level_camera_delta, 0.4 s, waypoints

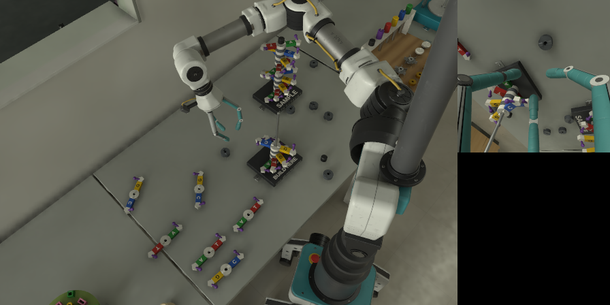R -59 1037 759, 30 95 -7, 21 0 98, 45, tips 0 -29 200, 25 14 200, -25 14 200. Base. Camera 1936, -5 84 55, 100 6 0

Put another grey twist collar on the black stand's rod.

R477593521501469501499t500500500i500500500m500500500 B500500500
